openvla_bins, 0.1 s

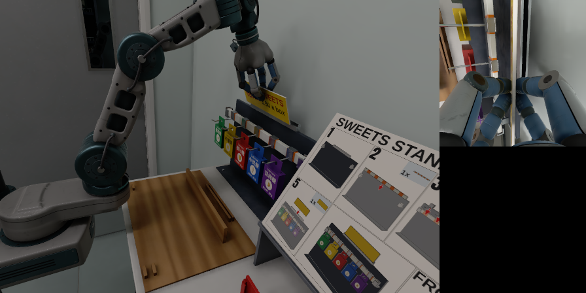R 128 -160 748, 32 76 56, 89 -5 -44, 8, tips 0 -13 156, 14 0 156, 0 14 156, -14 0 156. Base. Camera 1400, 7 -90 -43

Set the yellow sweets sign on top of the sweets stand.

131 126 129 128 128 128 0 128 128 128 128 128 128 128 128 128 128 128 128 128 128 128
